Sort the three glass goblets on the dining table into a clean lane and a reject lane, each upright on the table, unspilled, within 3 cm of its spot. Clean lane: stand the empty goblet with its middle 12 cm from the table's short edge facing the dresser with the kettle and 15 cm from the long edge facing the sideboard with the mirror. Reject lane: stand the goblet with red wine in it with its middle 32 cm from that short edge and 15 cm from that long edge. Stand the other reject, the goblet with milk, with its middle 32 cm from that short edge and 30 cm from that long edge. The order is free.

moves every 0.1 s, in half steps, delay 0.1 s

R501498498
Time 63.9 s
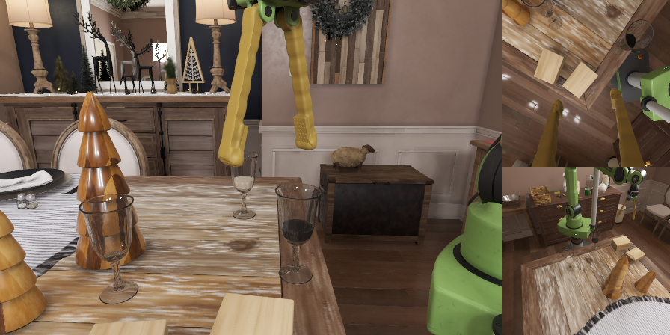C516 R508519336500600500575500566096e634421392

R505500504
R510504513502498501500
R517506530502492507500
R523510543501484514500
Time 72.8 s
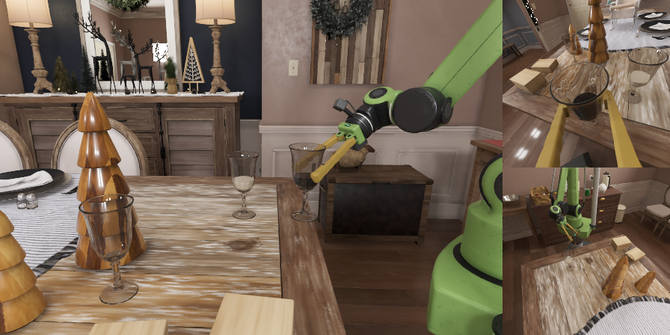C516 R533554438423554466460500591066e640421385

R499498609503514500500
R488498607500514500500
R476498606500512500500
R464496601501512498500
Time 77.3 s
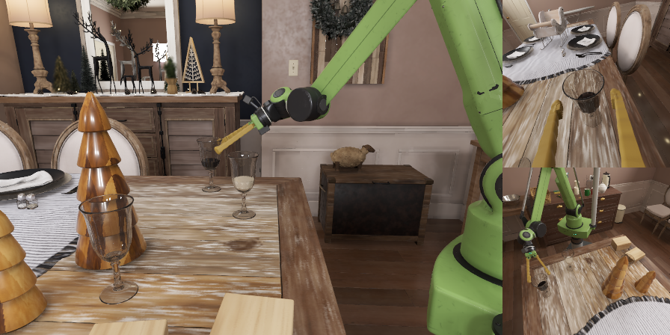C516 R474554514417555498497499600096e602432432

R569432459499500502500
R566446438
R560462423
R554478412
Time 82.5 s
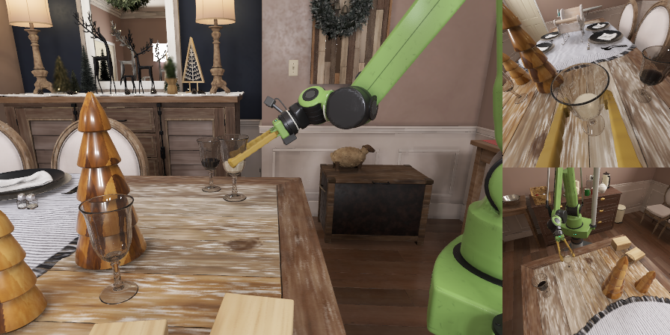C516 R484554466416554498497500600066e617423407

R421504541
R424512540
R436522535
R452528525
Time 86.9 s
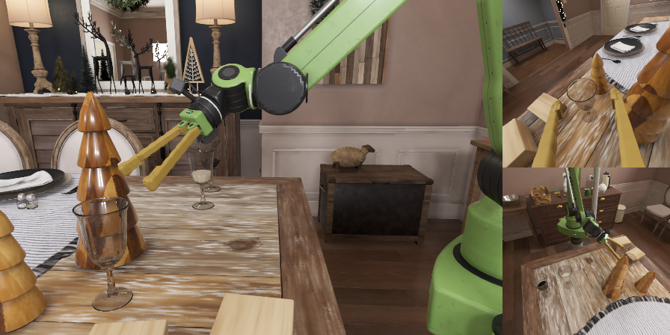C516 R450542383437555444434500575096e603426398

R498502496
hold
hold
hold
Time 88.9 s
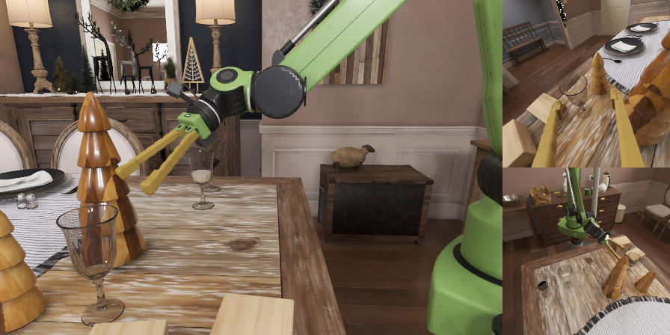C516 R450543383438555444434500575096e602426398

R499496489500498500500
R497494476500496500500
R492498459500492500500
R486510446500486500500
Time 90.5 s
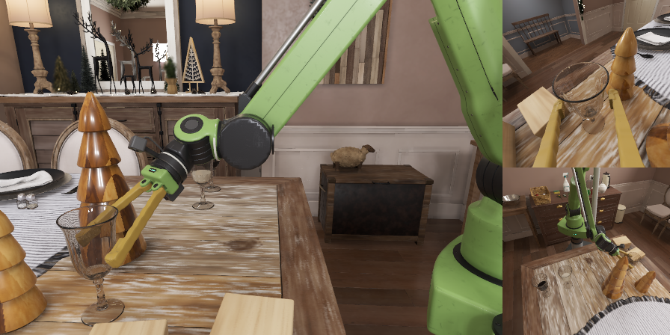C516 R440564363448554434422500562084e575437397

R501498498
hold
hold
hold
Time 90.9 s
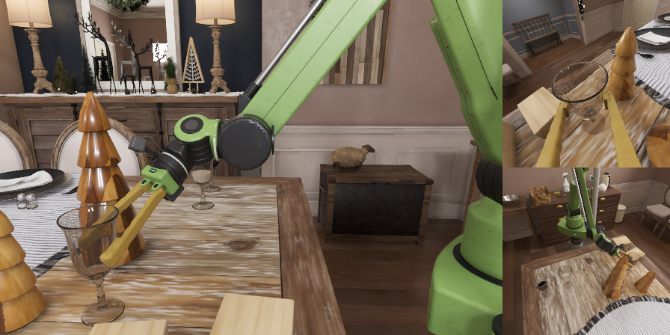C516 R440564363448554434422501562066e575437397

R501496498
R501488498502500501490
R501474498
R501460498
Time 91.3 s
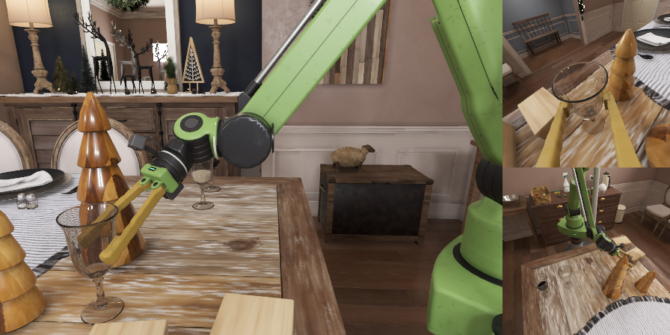C516 R440563363448555434422500562066e575436397

R501452498
R503456497
R501468498
R501482498
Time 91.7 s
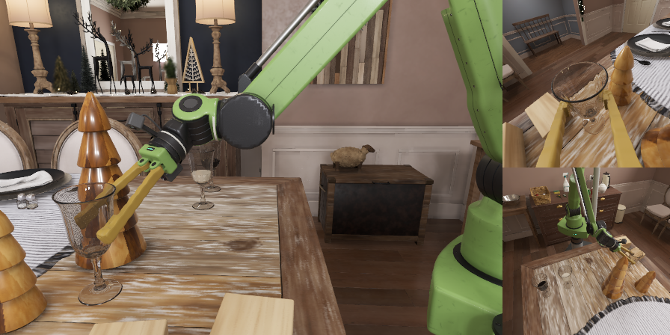C516 R440554363448555434422500562066e582433396

hold
hold
hold
hold
R509498505
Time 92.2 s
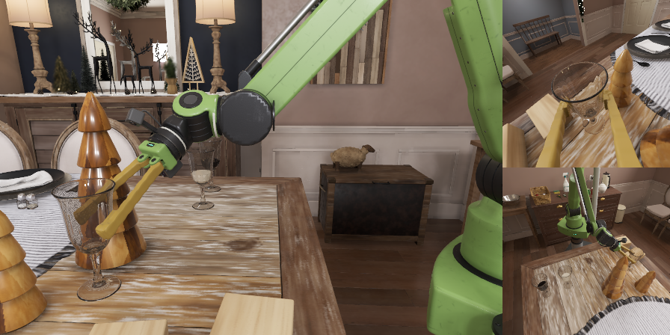C516 R440553363448554434422500562066e583433396

R517498514
R529496527
R543498539
R558498555500502500500
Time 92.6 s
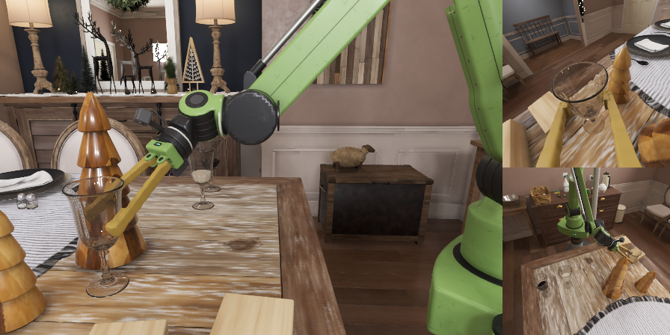C516 R445553367448554434422500562066e587431398

R567498567500504500500
R568496574500506500500
R569498577501506498500
R566498580501506498500
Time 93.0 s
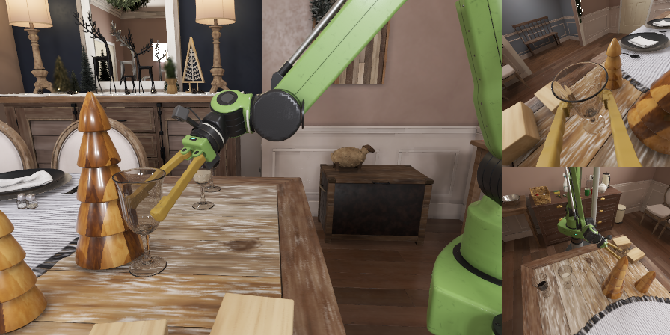C516 R457553381446554436423500564066e594428401

R562498581500508500500
R561496583500508500500
R559498585501508498500
R555498586503506500500
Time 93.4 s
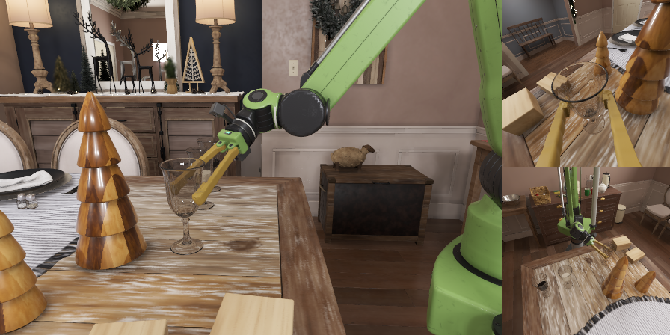C516 R471553399442554438427500568066e603426404

R551498588502506501500
R550496592500508500500
R549496594501508498500
R545498593501508498500
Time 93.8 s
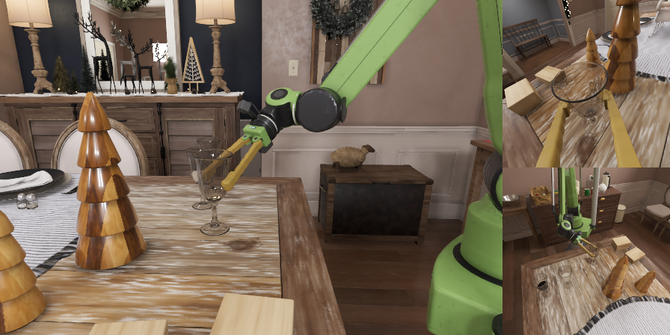C516 R484553421439554442431500573066e610425408

R541498597500508500500
R539498599500508500500
R537498599501508498500
R535496598501508498500
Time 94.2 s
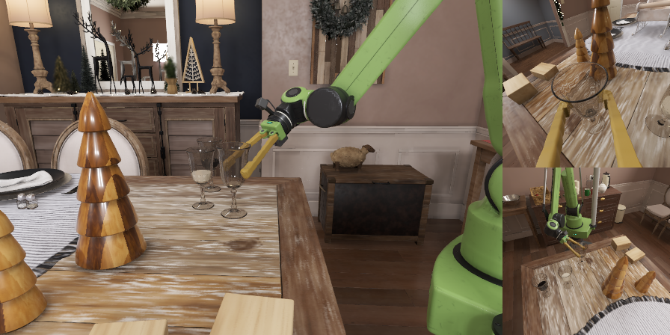C516 R492553440436554445435500576066e611425412

R534496599503508500500
R534498599502508501500
R532498601500508500500
R532498601500508500500
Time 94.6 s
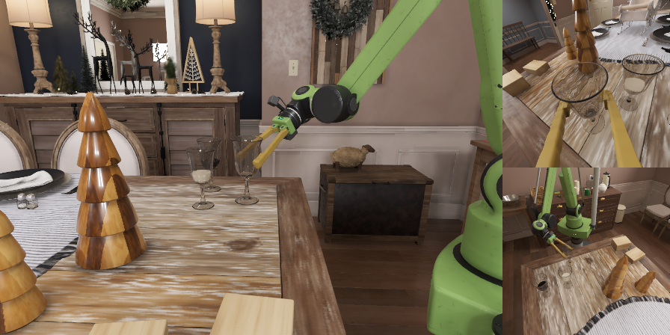C516 R500553464433554450440500580066e612427421

R534496599501508498500
R534496599501508498500
R532498601500506500500
R532502601500506500500
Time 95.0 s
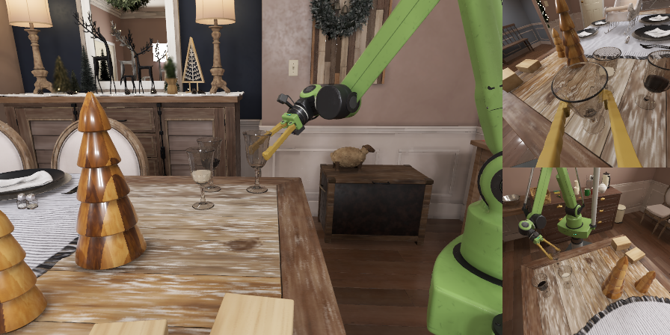C516 R507553486430554453444500583066e612429430

R532504598500506500500
R531516584
R524530570
R515534544503502500500
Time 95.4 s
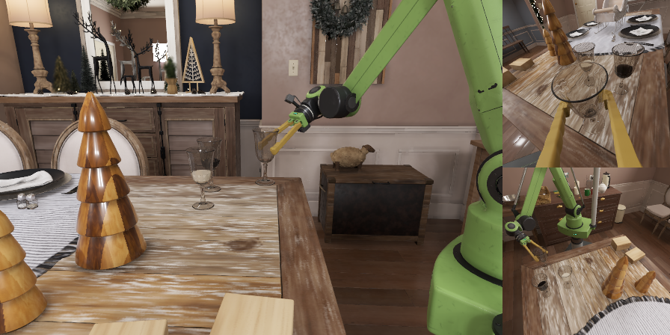C516 R514556506429554455447501585066e610434442

R507532519
R503522505
R503514503
R501508498
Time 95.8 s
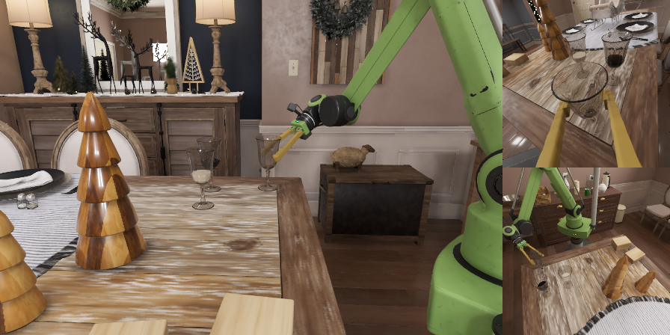C516 R515563510428554456448500585066e609437447

R501506498500500500530
hold
hold
hold
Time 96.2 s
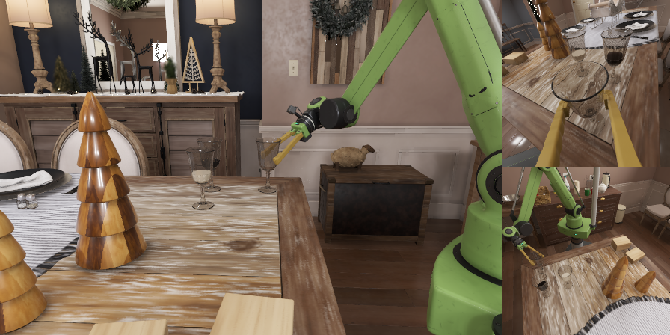C516 R515565510428554456448500585075e608437448

hold
R501498498
hold
hold
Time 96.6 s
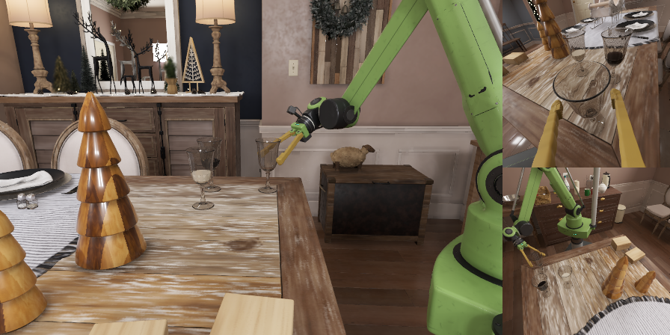C516 R515565510428554456448500585096e608437448

R506490502
R512482505
R522468511
R530454517
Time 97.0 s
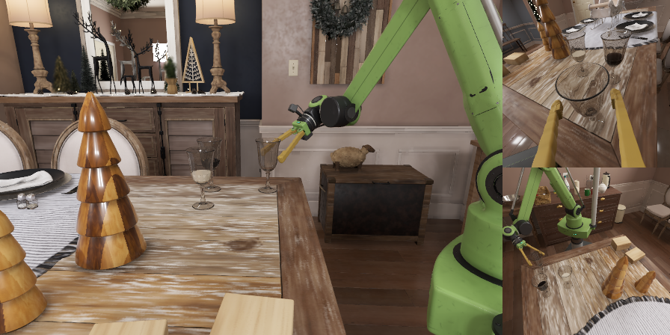C516 R517561512429554456448500585096e610436446

R540440521
R546432526
R549426529
R548428527
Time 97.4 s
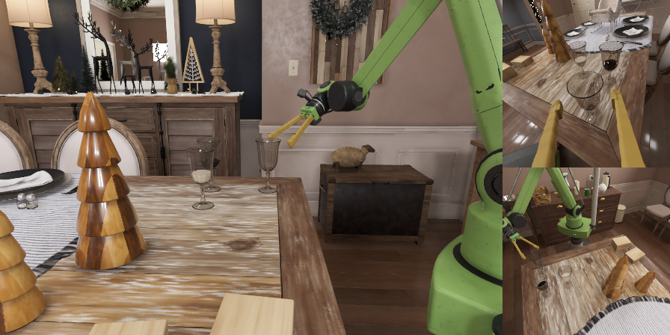C516 R527547517429555456448500585096e617432440

R540436524
R534448518
R524466512
R516478506
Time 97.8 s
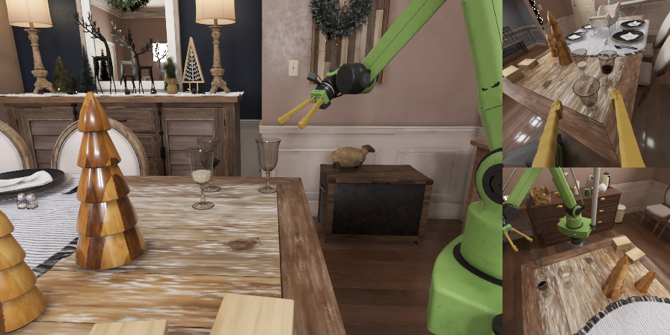C516 R534536522429555456448500585096e621430435

R506488502
hold
R503498500
hold
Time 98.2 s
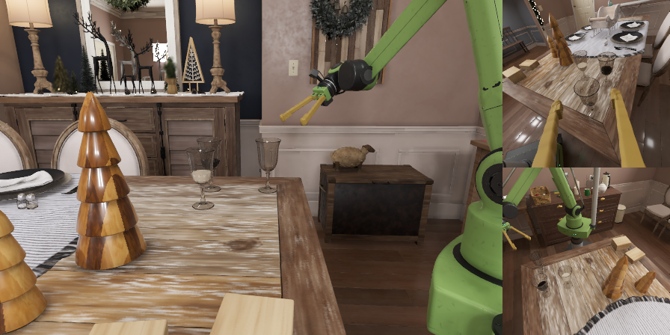C516 R535535522429554456448500585096e621429435

R501498498
hold
hold
R501498498
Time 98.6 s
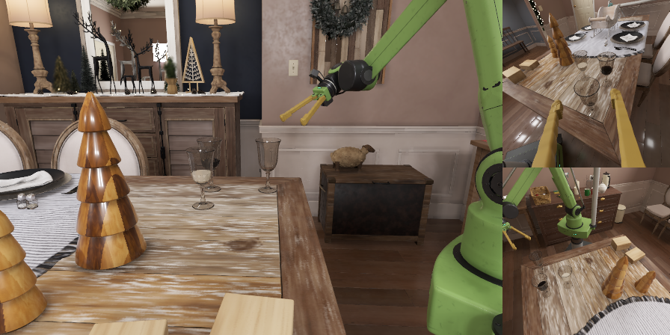C516 R535535522428554456448500585096e621429435

hold
hold
R501498498
hold
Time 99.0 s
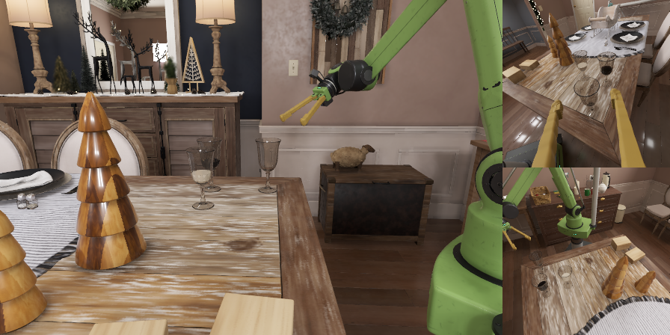C516 R535535522428554456448500585096e621429435

hold
hold
hold
hold
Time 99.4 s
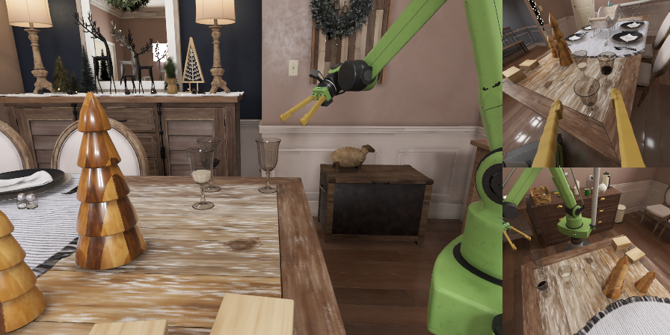C516 R535535522428554456448500585096e621429435

done
